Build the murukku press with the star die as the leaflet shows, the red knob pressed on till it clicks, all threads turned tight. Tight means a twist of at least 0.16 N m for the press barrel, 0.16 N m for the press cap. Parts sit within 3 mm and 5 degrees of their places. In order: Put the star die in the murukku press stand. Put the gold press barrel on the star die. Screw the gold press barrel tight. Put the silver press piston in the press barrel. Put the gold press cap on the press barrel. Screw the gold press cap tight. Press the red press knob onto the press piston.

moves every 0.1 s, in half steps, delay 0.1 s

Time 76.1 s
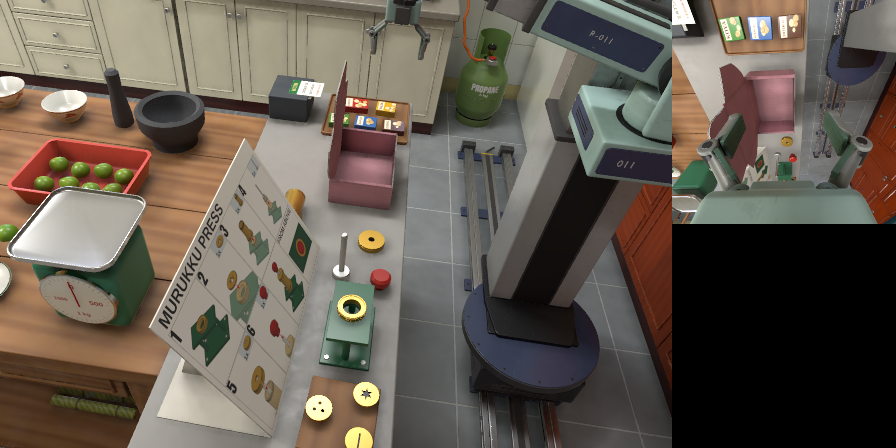C544 R540639527500600500599500486096e563587518

hold
B502500500
B508500500
B516500500
B524500500
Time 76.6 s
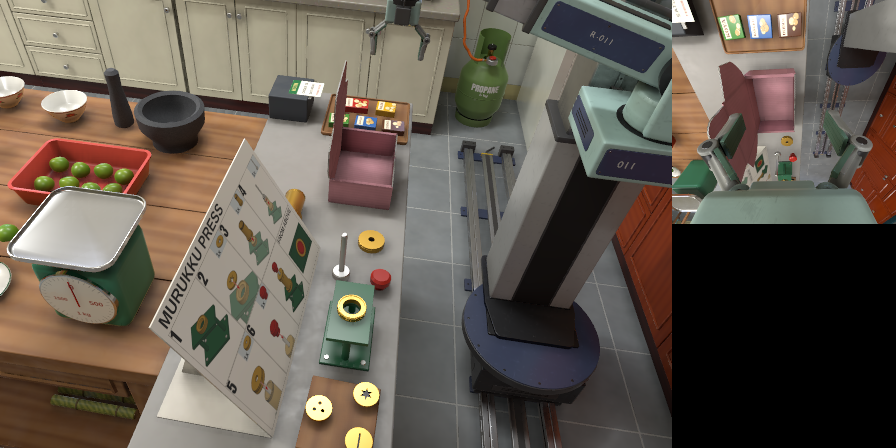C544 R540639525500600500599500486096e563587517

B532500500
B540500500
B547501500
B553501500
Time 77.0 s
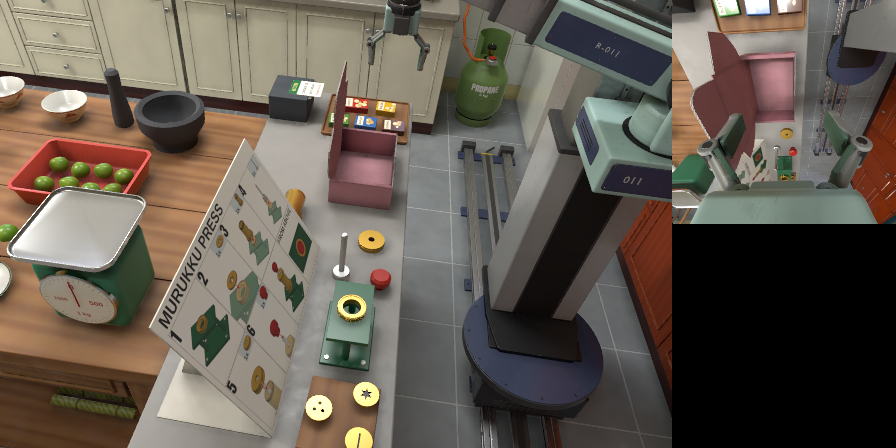C544 R538639511500600500599500486096e561587505

B558500500
B563500500
B568500501
B571500501
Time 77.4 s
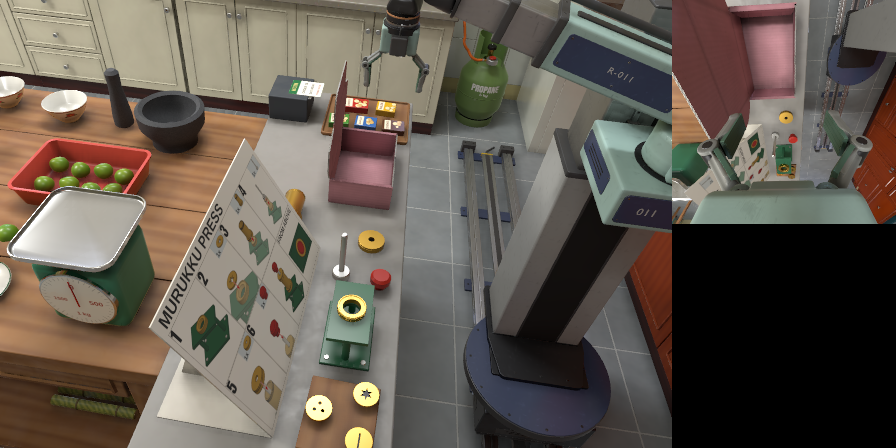C544 R535639487500600500599500486096e558587482

B574501500
B575501500
B576500500
B575500500
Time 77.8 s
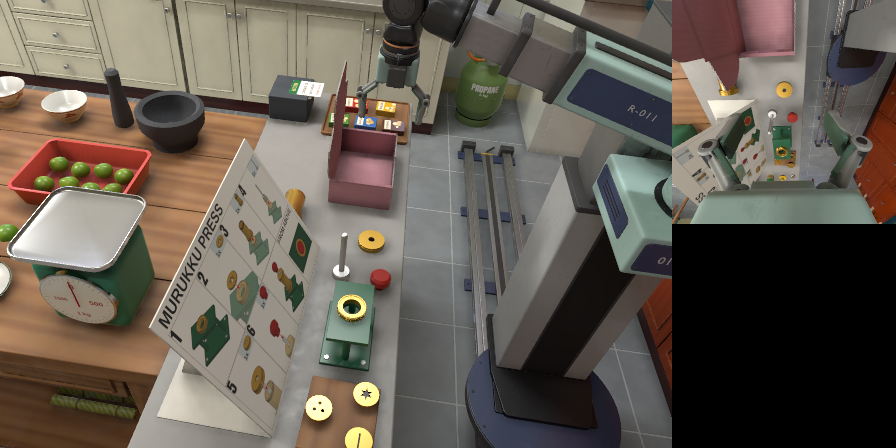C544 R531639456500600500599500486096e554587452

B574500500
B572500500
B569500501
B565501500
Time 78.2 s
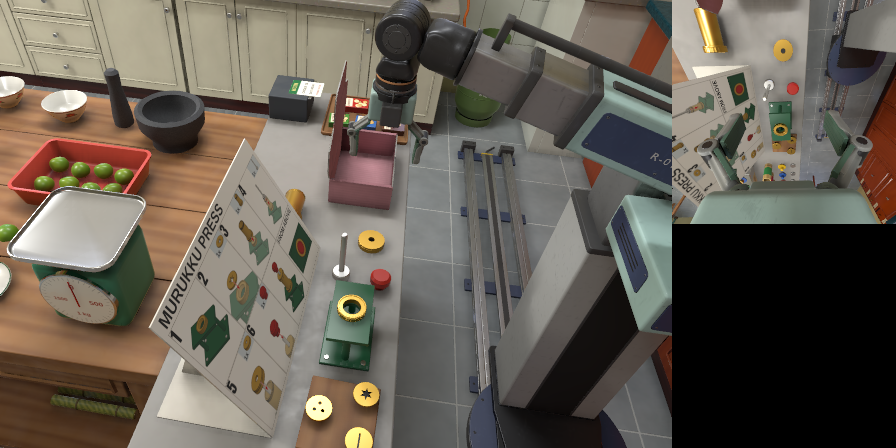C544 R527639426500600500599500486096e550587421

B560501500
B555500500
B549500501
B542500500
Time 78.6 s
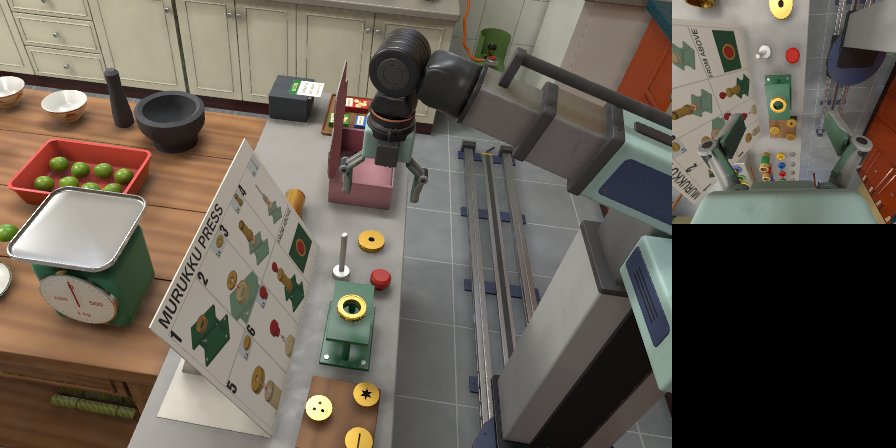C544 R524639402500600500599500486096e547587396

B535500500
B528500500
B520500500
B511500500
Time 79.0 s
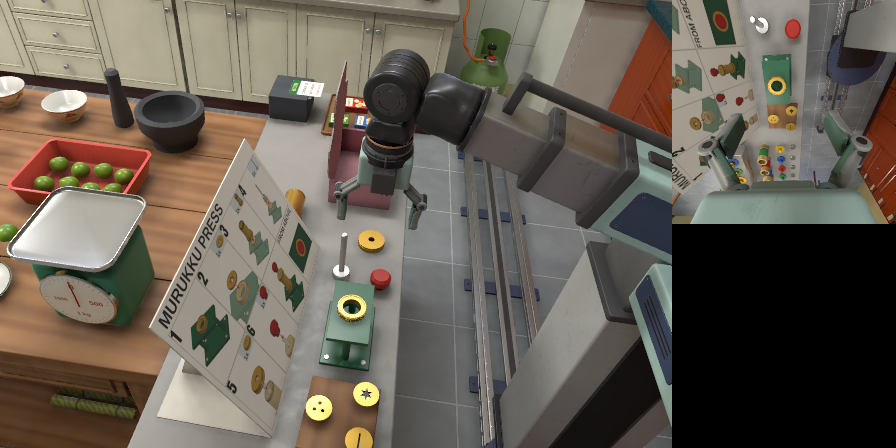C544 R522639388500600500599500487096e545587381

hold
hold
hold
hold
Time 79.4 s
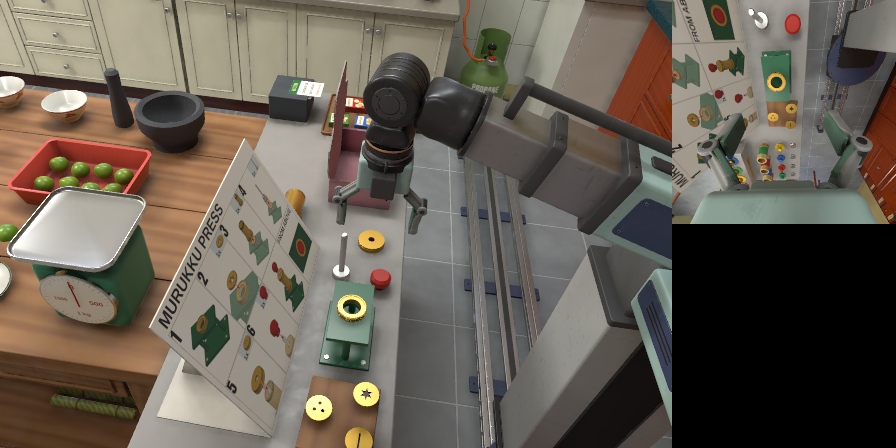C544 R522639386500600500599500487096e545587378

hold
R500504496
R499512488
R501530467
R502552445500500500460
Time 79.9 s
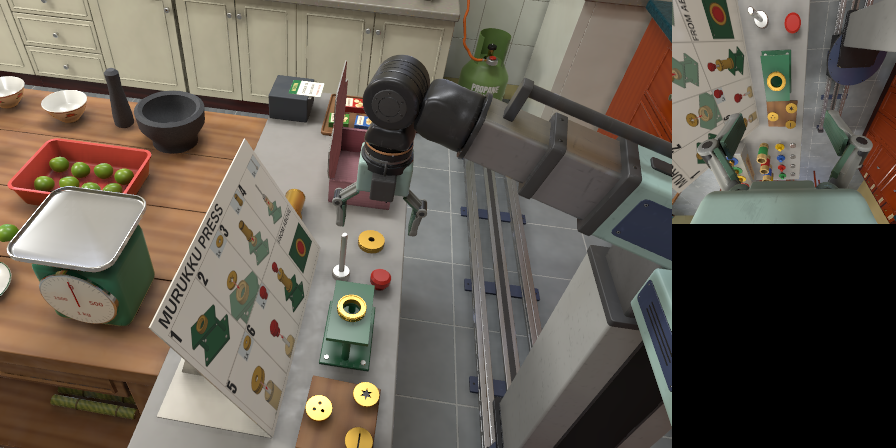C544 R522640385500600500599500486096e545588378

R502578418
R501598397
R503610382
R504616376
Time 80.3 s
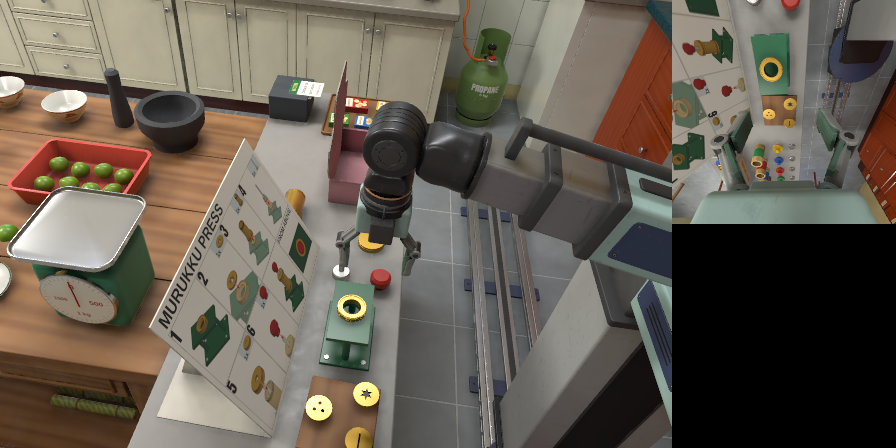C544 R522651373500600500599500486070e545596369

R504618376
R503616380
R503610394
R505600412
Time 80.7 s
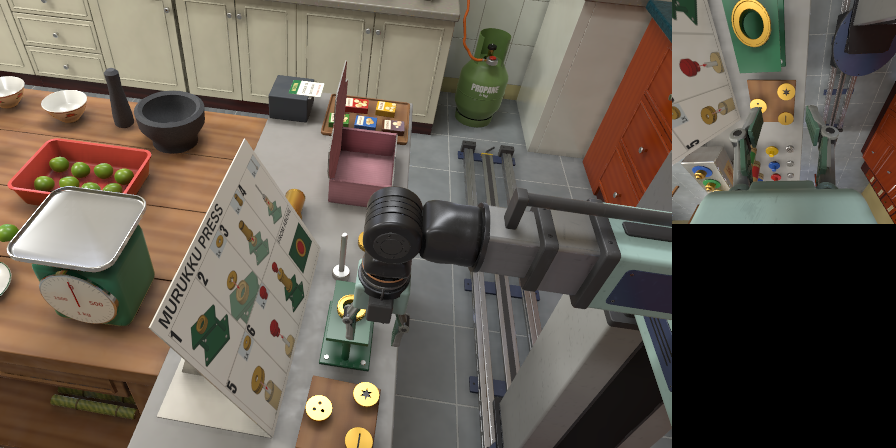C544 R522669355500600501599500487056e547611353

R504584441
R502566465
R501544485
R499526493
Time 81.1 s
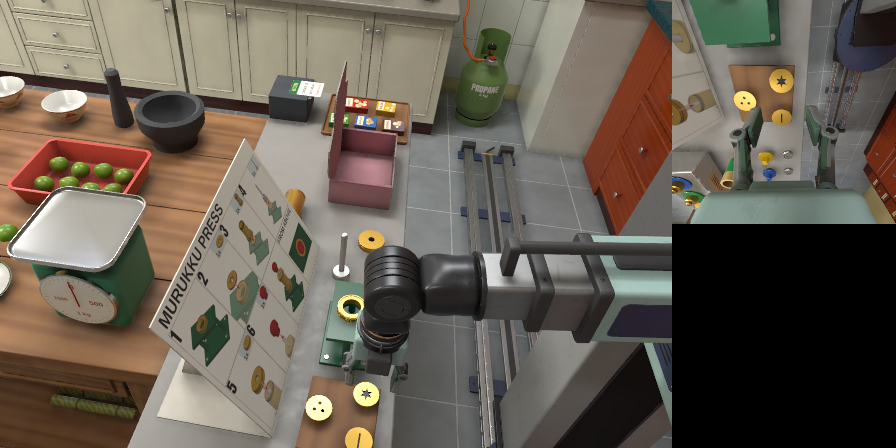C544 R523682346500600501599500487056e547622344

hold
hold
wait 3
R501504507
R500512513
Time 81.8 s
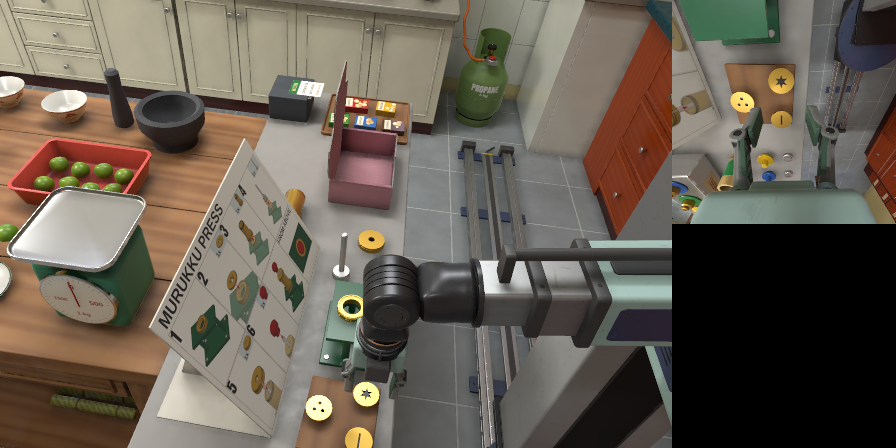C544 R523684345500600500599500487056e547625344

R500526527
R498542535
R500558531
R500568522
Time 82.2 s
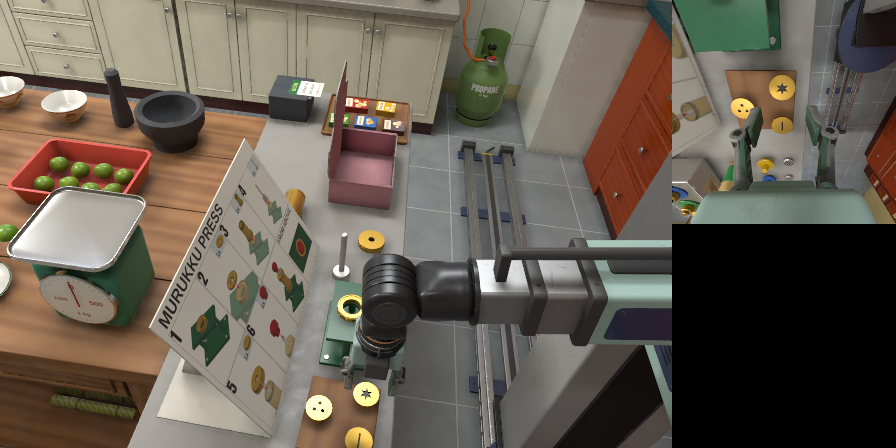C544 R523687348500600500599500487056e547627346

R501566512
R500556504
R499538502
R500524500
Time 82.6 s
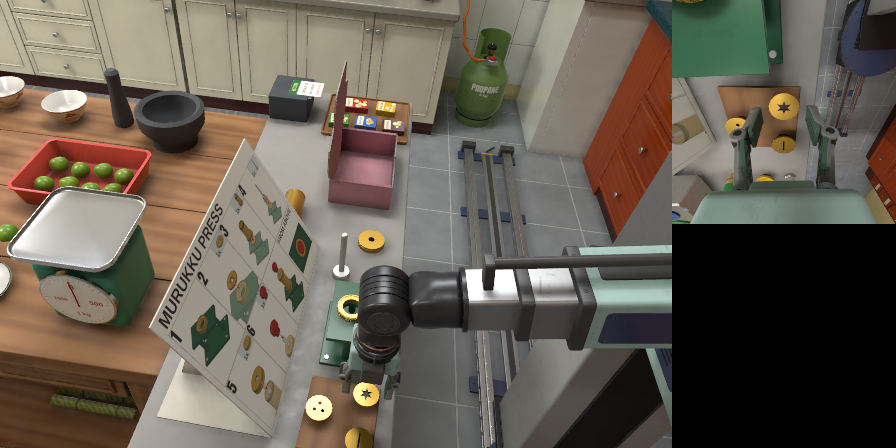C544 R523697351500600500599500487056e547635349

hold
hold
hold
hold
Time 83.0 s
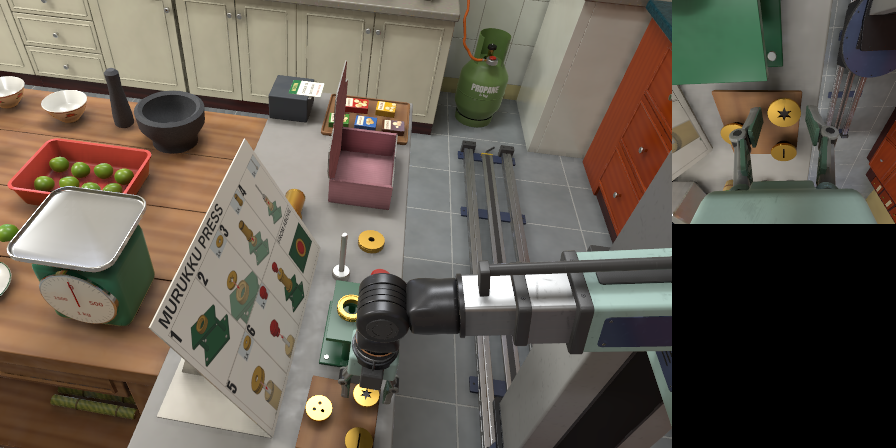C544 R523700351500600500599500487056e547638349

hold
R500500500500500500480
hold
hold
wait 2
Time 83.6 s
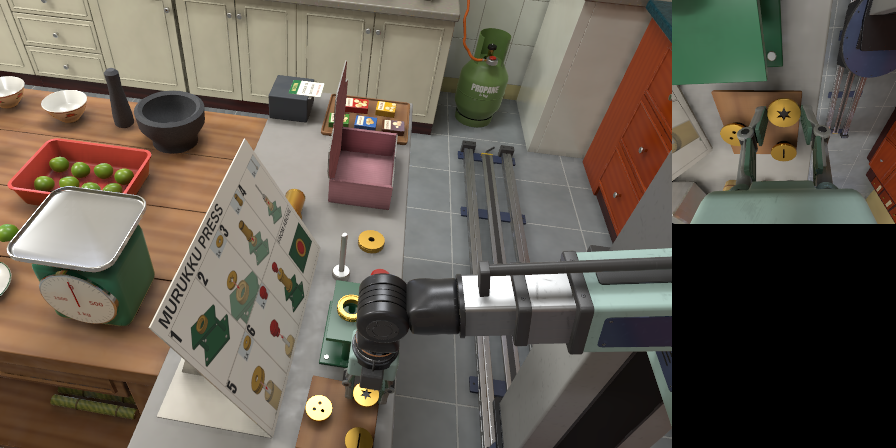C544 R523700351500600500599500487043e547638349

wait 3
R500496500
R499490502
R500472504
R498452512500498500500
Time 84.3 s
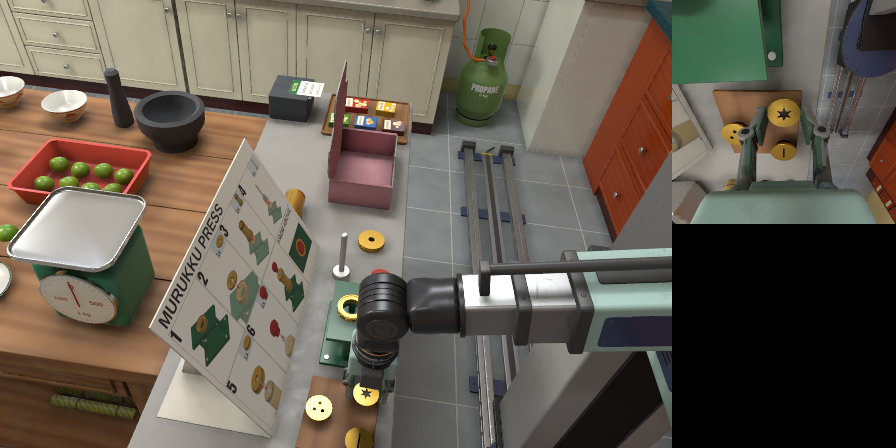C544 R522700351500600500599500487042e547638349

R496422525
R493398539500496500500
R488384559500496500500
R485386578500494500500
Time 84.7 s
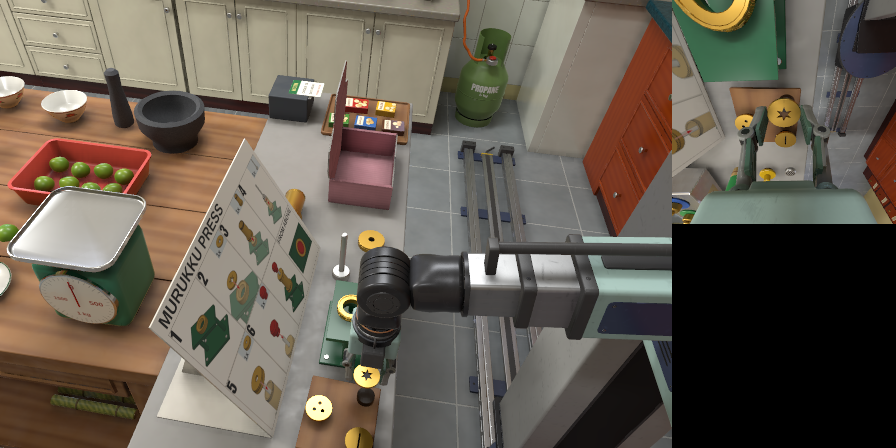C544 R522688355500600500599500488042e546630351

R480404600
R476430616500496500500
R476458620500496500500
R479482611
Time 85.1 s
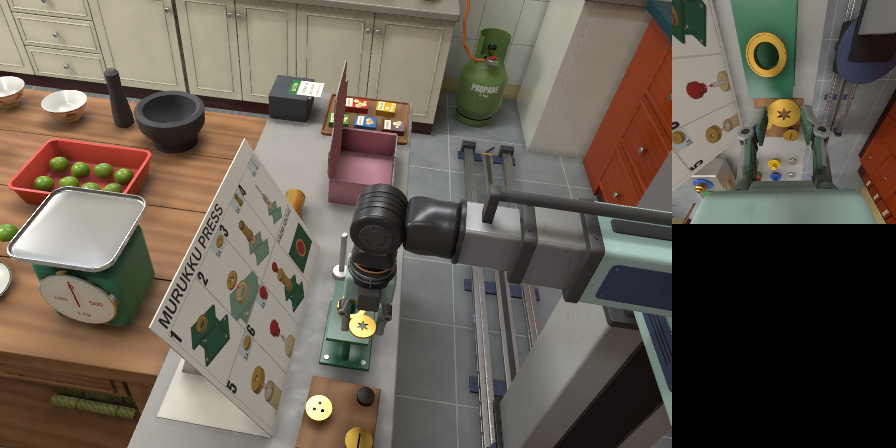C544 R519674369500600500600500490042e544617362

R485500582
R490512554
R495514527
R498512512
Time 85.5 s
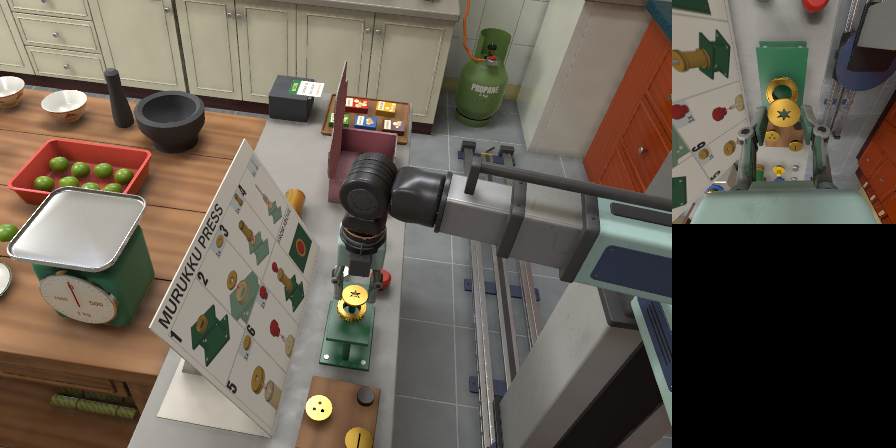C544 R516673382500600499600500491042e540616374

hold
hold
hold
hold
hold
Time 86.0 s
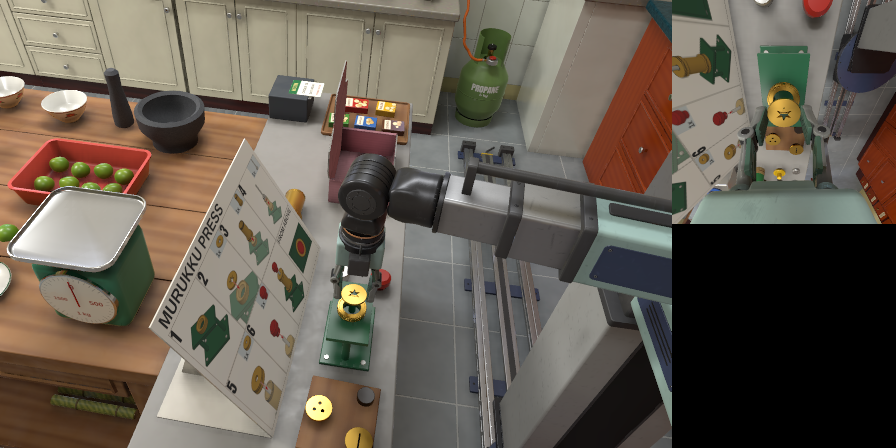C544 R516675383500600500600500491042e540617375

R500506500
R500514500
R499530502
R498542504
R498542504
